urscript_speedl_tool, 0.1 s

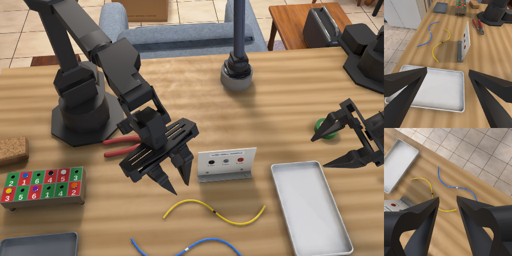R -25 577 321, 31 91 -29, -73 4 -68, 27. L 286 608 420, -74 66 -11, -17 -1 99, 66. Camera 764, 0 78 62, 100 0 0

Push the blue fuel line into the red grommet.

speedl(in_tool([0.088, -0.050, 0.189, 0.00, -0.04, -0.19]), a=5) # right
rq_move(149) # right
speedl(in_tool([0.000, 0.000, 0.000, 0.00, 0.00, 0.00]), a=5) # left
rq_move(0) # left
